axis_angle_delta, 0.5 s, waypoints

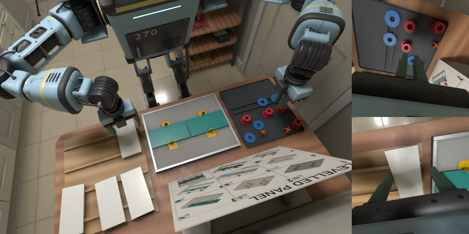R 425 -227 64, 2 1 -100, -8 100 1, 85. L 536 312 108, 1 -1 -100, 100 -1 1, 13. Base. Camera 811 -108 701, -50 9 -86, 30 95 -7

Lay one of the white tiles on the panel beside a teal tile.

right position: -0.1 -1.1 -0.1; rotation: 0.00 0.00 -1.00 3.5
left position: 0.0 0.1 0.0; rotation: -0.99 0.10 0.08 0.1
base: 0.0 0.0 0.0
